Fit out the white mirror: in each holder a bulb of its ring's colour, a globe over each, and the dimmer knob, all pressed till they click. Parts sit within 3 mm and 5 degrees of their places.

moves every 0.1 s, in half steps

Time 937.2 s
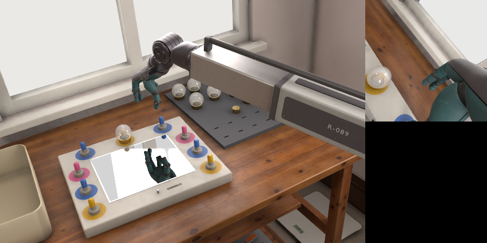C533 R462661535500600501430499571064t515508622i524587623m506587623r492531576l482531568e503615500

R597506548498532500500l500501502
R597508550498534498500l500501502
R595508550500536498500
R593506547500536498500
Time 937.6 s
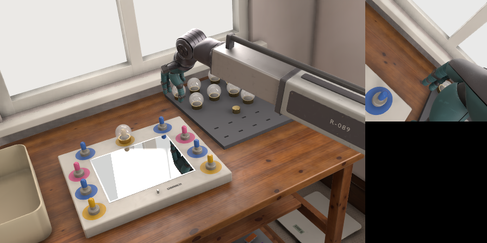C533 R483663545500600500450500586064t515508622i524587623m506587623r492532578l482532570e517616504

R593506545500538500500
R593506547500538500500
R593508547500536498500
R595508550500536498500
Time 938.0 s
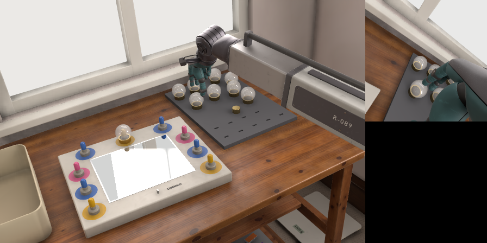C533 R503664554500600500475500597064t515508622i524587623m506587623r492532578l482532570e529617509

R597508550500534498500
R595506548500532500500
R595508548500530500500
R595510548500526498500
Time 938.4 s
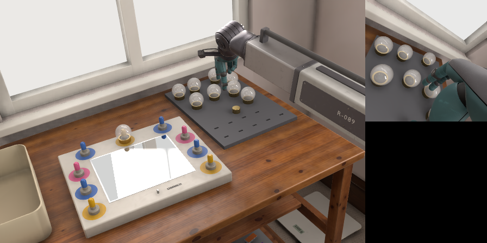C533 R521665563499600500496500600064t515508622i524587623m506587623r492532578l482532570e542618516

R587514544500520498500
R576518540500516498500
R561522531500510498500
R545526522500506500500
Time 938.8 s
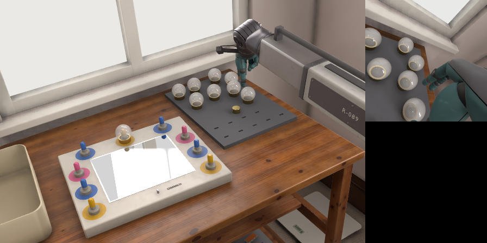C533 R540669573500600500510500599064t515508622i524587623m506587623r492532578l482532570e553621522

R524524513
R511520508
R502512502500500498500
hold
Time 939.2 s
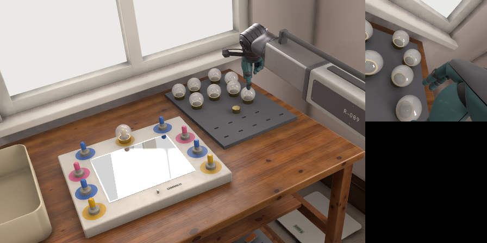C533 R544673575500600500512500599064t515508622i524587623m506587623r492532578l482532570e556625524

hold
hold
R500512502
R500526502
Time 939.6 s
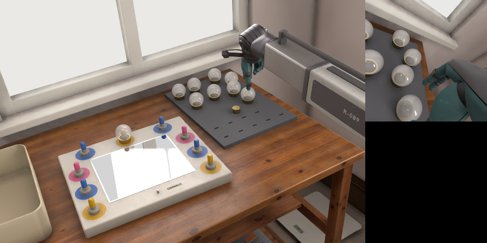C533 R544673574500600500512500599064t515508622i524587623m506587623r492532578l482532570e555626524

R500538502
R498542502
R498536502
R500526502i500499500m500498500
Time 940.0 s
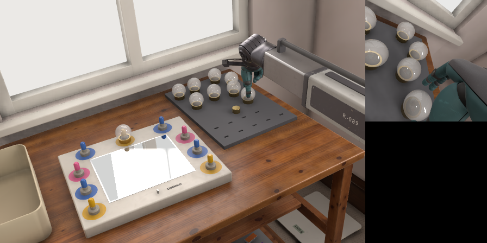C533 R544682575500600500512500599064t515508622i524587623m506587623r492532578l482532570e555632524

R500518502t500503500i500496500m500495500
R500510502i500496500
Rt500503500i500496500m500495500
Rt500503501i500496500m500495500
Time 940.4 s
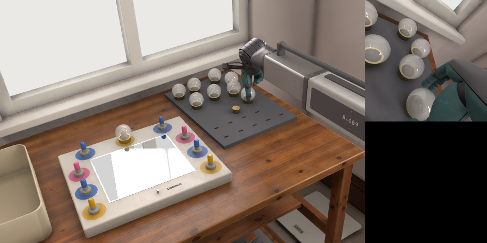C533 R544684575500600500512500599057t515511622i524583623m506583623r492532578l482532570e555634524

Rt500503500i500496500m500495500
Rt500503500i500496500m500495500
Rt500503500i500496500m500495500
Rt500503500i500496500m500495500
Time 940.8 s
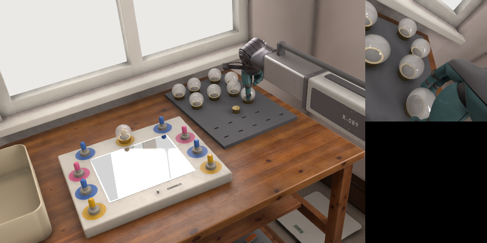C533 R544684575500600500512500599048t515514622i524577623m506576623r492532578l482532570e555634524

Rt500499500i500495500m501500500
Ri500494500m500501500
Rt500505499i500498500m500496499
Rt501515498i499496499m500492498r500499497l501500498
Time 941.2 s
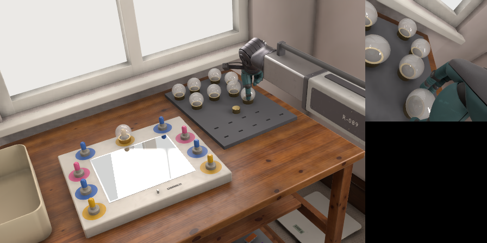C533 R544684575500600500512500599046t515514622i524575623m506575623r492532578l482532570e555634524

Rt502523495i499492498m500489497r500499496l502499496
Rt502523495i499489498m500488497r500499496
Ri499488499m499487497r500499496l502499496
Rr500499496l501499496
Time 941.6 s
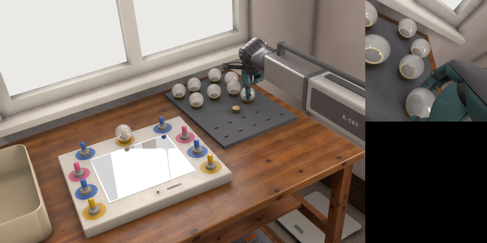C533 R544684575500600500512500599044t515516622i524574623m506574623r492530573l483531565e555634524

Rr500499496l501499496
R498490500r500499496l501500496
R496476499r500499496l501500497
R487458492500498500500r500499496l501500497
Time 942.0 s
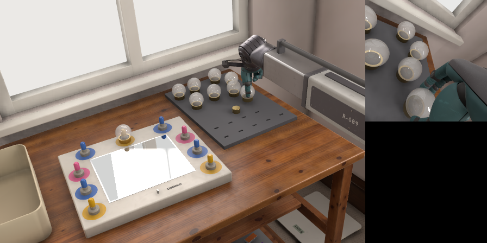C533 R543681575500600500512500599044t515515622i524574623m506574623r492529569l484530560e555632524

R475444483500496500500r500499496l500500498
R451442469500492500500
R429450455500488500500t501523495i498489498r500500496l500501499
R415466444500486500500
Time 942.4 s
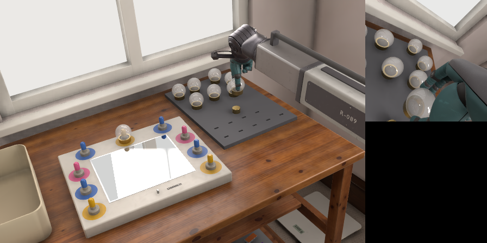C533 R532669567500600501505499600044t515515622i524574623m505574623r492529565l483530557e548623518

R409482441500482500500
R407490440498478500500
R406494438498478500500
R406496438500476502500
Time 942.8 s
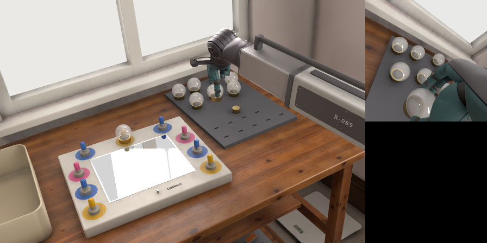C533 R514667555501600500492500600044t515515622i524574623m505574623r492529564l483531557e535620508

R407496439500474502500
R409494441500472502500
R407494440500472502500
R407494440498470502500
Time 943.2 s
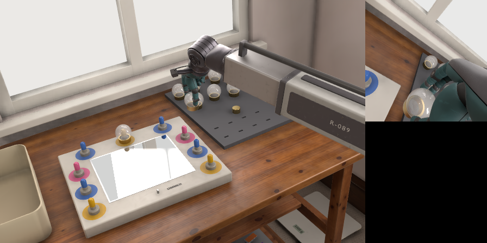C533 R494666542500600501472499596044t515515622i524574623m505574623r492529564l483531557e523619498

R407494440498470500500
R407494440500470500500
R407494440500470502500
R409494441498470502500
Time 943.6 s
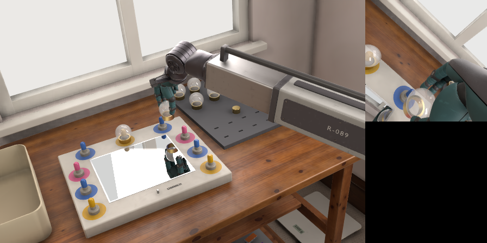C533 R472665527500600501449500586044t515515622i523574623m505574623r492529564l483531557e510618490

R409494441498470502500
R407494440500470502500
R407494440500470502500
R409494441500472502500
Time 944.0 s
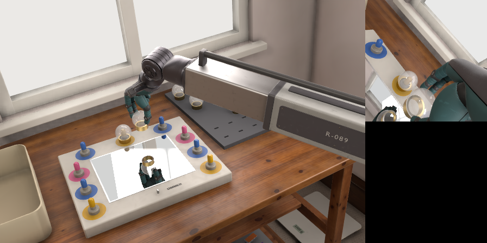C533 R452664514500600500432500573044t515515622i523574623m505574623r492529564l483531557e496617483

R409494441500474502500
R409494441500474500500
R407494440498476500500
R407494440498478502500
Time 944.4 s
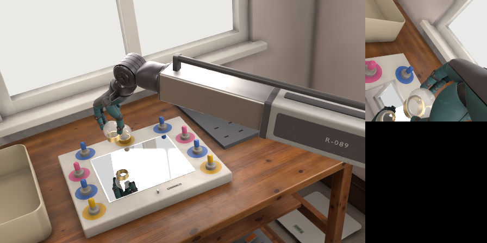C533 R432662501501600500419500559044t515515622i523574623m505574623r492529564l483531557e481615476

R409494443500480502500
R414496446500484502500
R422500449500486502500
R436508458500490502500
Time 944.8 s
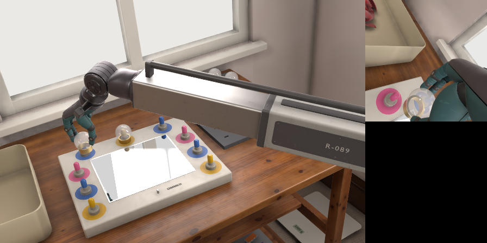C533 R416662490500600501414500550044t515515622i523574623m505574623r492529564l483531557e465615469

R451514467498494502500
R471516481
R485516491500498500500
hold
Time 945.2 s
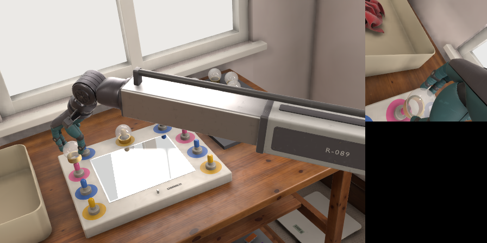C533 R408666485500600500412500547044t515515622i523574623m505574623r492529564l483531557e458618466

R500502502
hold
hold
hold
hold
R502498502
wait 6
R500514502498500498500t503535488i498482496m500482493l501500501
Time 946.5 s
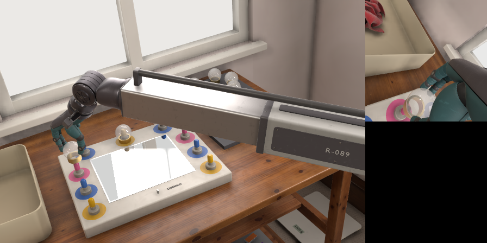C533 R408666485500600500412500547044t515515622i523574623m505574623r492529564l483531557e458618466

R500530500t506549478i497474493m500474489
R500540500498502498500t506550477i497473493m500474489
R500540502t506551476i497472492m499472488
R502536502
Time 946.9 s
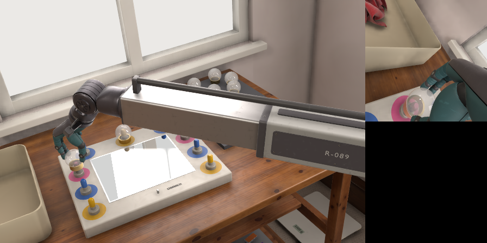C533 R408673485502600499412502548042t514516622i523574623m505573623r492529564l483531557e457624466

R502530502
R502522502
R500518502
R502518502
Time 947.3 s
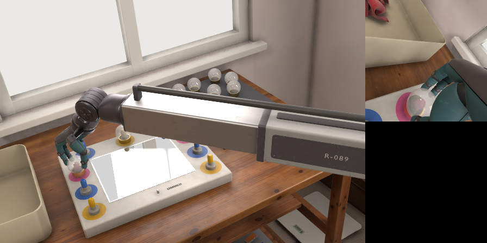C533 R408679485502600499412502548041t514516622i521574623m501572623r492529564l483531557e457629466

R502518500
R504520503
R504526503
R504530503
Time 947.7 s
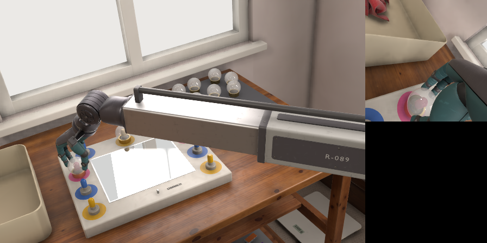C533 R408680485501600500412501548041t515517622i521574623m501572623r492529564l483531557e457630466

R504530503
R504530503
hold
hold
R502518502t502528492i500485498m503486496l501500500
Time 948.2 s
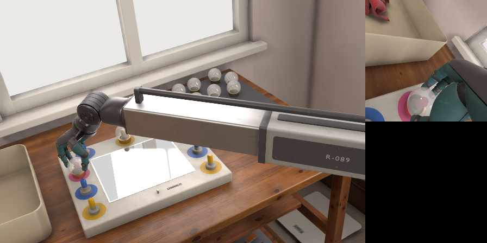C533 R408680485501600500412501548041t515517622i522574623m501572622r492529564l483531557e457630466

R501506504t499500500i499500500m500501500r500500499l499500500
R499500504t500499500i500501500r500500501l500500501
R499496504r500500501l500500501
R500494502t500501500i500501500m499500500r499500500l501500500
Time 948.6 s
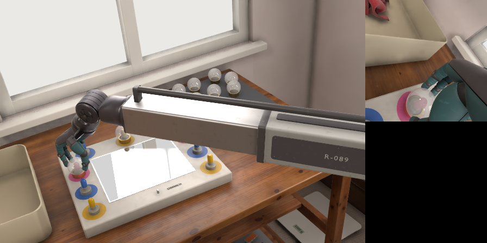C533 R408679485502600499412502548046t516514622i522576623m501573623r492529565l483531557e457629466

R502492502t499501499m500501500r500500499
R502482502t499497499i500504500m500505500r500501500l500500501
R503470505t499495499i501508500m502509500r500500504l500500503
R509454508t500493500i501511500m503511500r499501509l500501508
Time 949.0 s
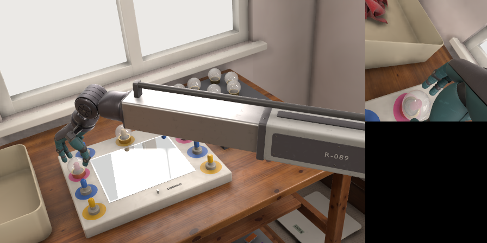C533 R409675485502600499412502548057t515510621i522582623m502580623r492529568l483531559e457626466

R518440515t500496500i501509500m504509500r499501508l500500506
R541434534i501504500m503505500r499501506l500501508
R561440554500502500500t500501500i501500500m502502500r500501503l500501506
R577460567500504500500i501498500r500501503l500501506
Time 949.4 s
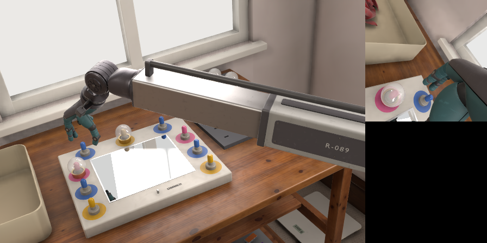C533 R418662494501600500413501549065t515507622i523588623m506587623r491530576l482531568e465615472

R584482572500504500500r500501502l500501502
R588498575500504500500l500501502
R588504575500504500500
R588504577500506500500
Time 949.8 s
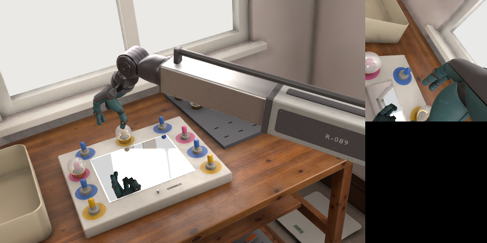C533 R437661509501600499414501552064t515508622i524587623m506587623r491531578l482532570e482614484

R588504577500506500500
R588504575500506500500l500500501
R586506575500506498500
R586506575500508498500
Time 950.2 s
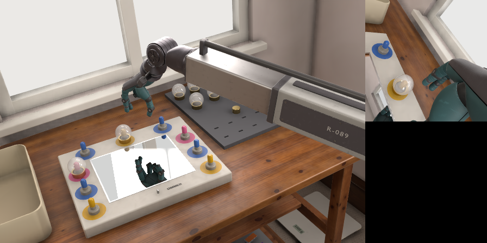C533 R456662525501600499417501556064t515508622i524587623m506587623r491531578l482532570e498615496

R588506577500508500500
R588504575502506500500
R588504575502506500500
R586506575500508500500
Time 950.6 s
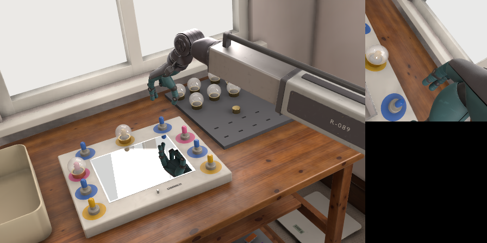C533 R472663539500600500419500559064t515508622i524587623m506587623r491531578l482532570e514616507

R586506575500508498500
R586504575500506498500
R588504575500506500500
R588506575500506500500
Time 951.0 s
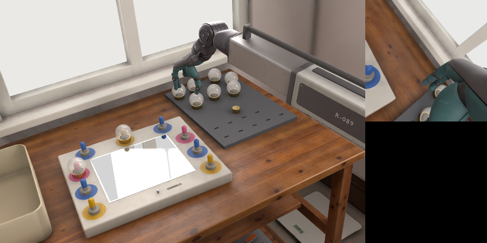C533 R491664555500600499422500563064t515508622i524587623m506587623r491531578l482532570e530617520

R586506575502506500500
R586506575502506500500
R586506575500506498500
R586506575
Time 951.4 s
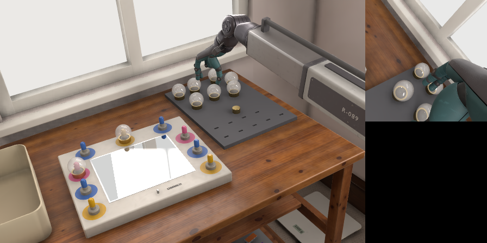C533 R510665570500600500425500566064t515508622i524587623m506587623r491531578l482532570e545618533

R584508572500504500500
R579510567
R572514562502504500500
R556520549
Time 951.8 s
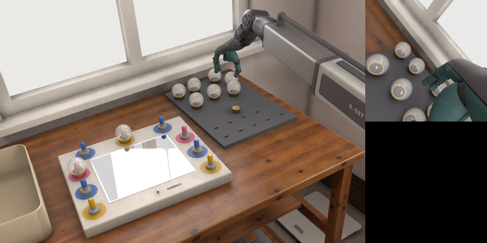C533 R528668586499600500427499568064t515508622i524587623m506587623r491531578l482532570e559620545

R541526534
R521524520
R510520510
hold
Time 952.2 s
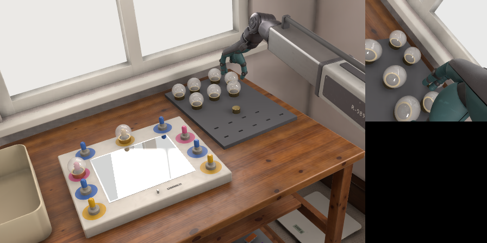C533 R533673590499600500427499568064t515508622i524587623m506587623r491531578l482532570e564624550

R500504500
R498500500
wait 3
R498500500
R496502499
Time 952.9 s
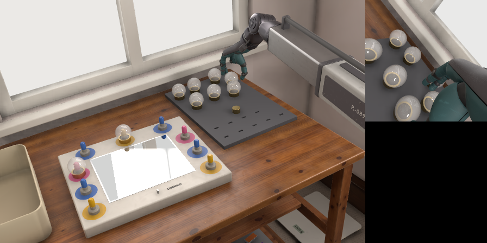C533 R533673590499600500427499568064t515508622i524587623m506587623r491531578l482532570e564624550

hold
R498500500
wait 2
R500514500
R500528500
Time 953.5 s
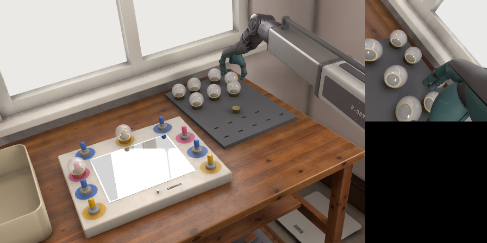C533 R532674590499600500427499568064t515508622i524587623m506587623r491531578l482532570e564625549

R500538500
R500540500498500498500
R498536500
R498528500i500498500m500498500
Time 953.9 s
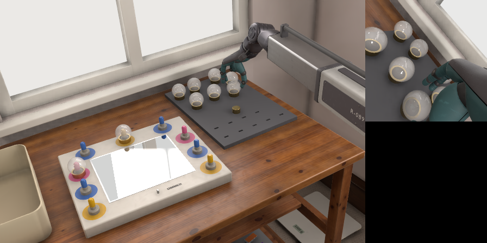C533 R533681590500600500427500568064t515508622i524587623m506587623r491531578l482532570e563632550

R500518500t500504500i500494500m500495500
R500510500
Ri500495500m500495500
Rt500502500i500494500m500495500
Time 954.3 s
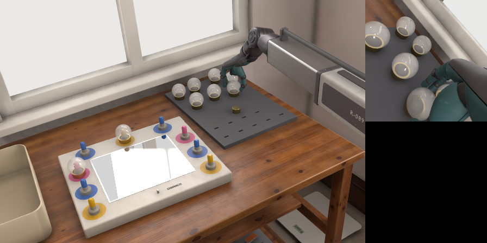C533 R533685589500600500427500568055t515512622i524581623m506582623r491531578l482532570e563634549

Rt500502500m500495500
Rt500503500i500495500m500495500
Rt500504500i500495500m500495500
Rt500501500i500495500m501495500
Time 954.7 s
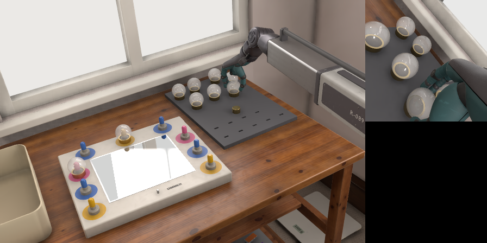C533 R532685589500600500427500568047t515514622i524575623m506576623r491531578l482532570e563634549

Rt500501500i500499500m501499500
Rt501510499i499496500m500497499r500499498l500500499
Rt501518497i499492499m499493498r500499496l501499497
Rt502523495i499489498m499489497l502499496
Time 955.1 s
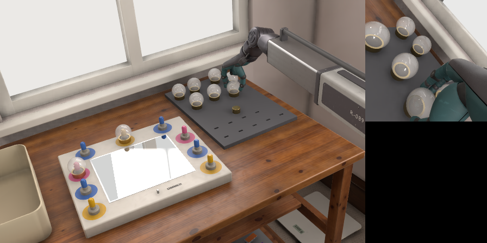C533 R533685589500600500427500568045t515515622i524575623m506575623r491531577l482532569e563634549

Rr500499496l502500496
Rt502523495i498487498m500488497r500499496l502500496
Rr500499496l501499496
Rr500499496l501499496
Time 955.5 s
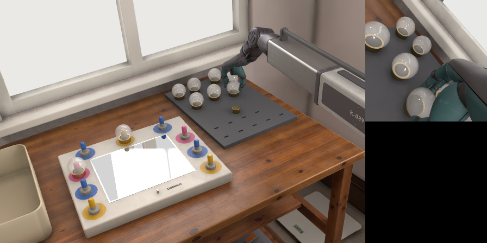C533 R532685589500600500427500568043t515516622i524574623m506574623r492530572l484531563e563634549

R500498500i499487498r500499496l500499496
R498490500r500499496
R498476500r500499496l500500498
R494454497r500500496
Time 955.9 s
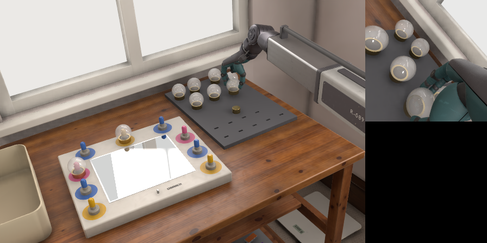C533 R532681589500600500427500568043t515516622i524574623m506574623r492528568l483530558e563632549

R488438490
R472426477r500500497l500501499
R454422461
R436436448
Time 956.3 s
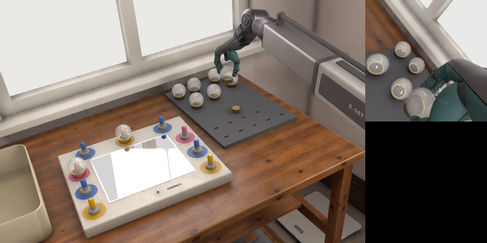C533 R525665583500600500427500568043t515516622i524574623m506574623r492528565l483531557e559619545

R424460437500498500500r500501497
R417482432
R415492430
R415496430
